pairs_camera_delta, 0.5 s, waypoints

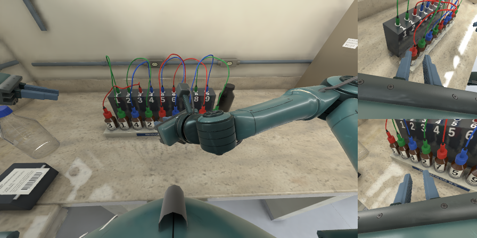R -54 11 381, -57 -6 82, 75 -44 50, 23. L -423 -83 402, 74 5 67, 53 56 -64, 23. Base. Camera 458, 0 -75 -66

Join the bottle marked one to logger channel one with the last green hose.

R: position x=+3 y=+1 z=-1 rotation rx=-0.1 ry=+0.1 rz=-0.1 | L: position x=+0 y=+0 z=-2 rotation rx=+0.0 ry=+0.2 rz=+0.1 | base forward=+0 left=+0 turn_left=+0.0
